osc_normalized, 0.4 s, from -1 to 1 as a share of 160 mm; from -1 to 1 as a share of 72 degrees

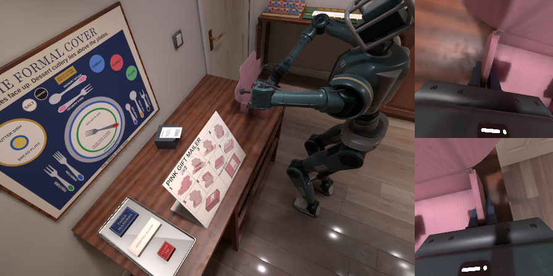R 528 -36 24, 51 6 -86, 14 -99 1, 9. L 486 188 26, 26 4 -96, 15 -99 0, 13. Base. Camera -29 1055 978, 48 -45 -76, -77 -63 -11

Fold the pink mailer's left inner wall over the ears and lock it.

[0.000, 0.000, 0.000, 0.000, 0.000, 0.000, 1.00, 0.000, 0.002, -0.001, -0.001, 0.001, 0.004, 0.91, 0.000, 0.000, 0.000]
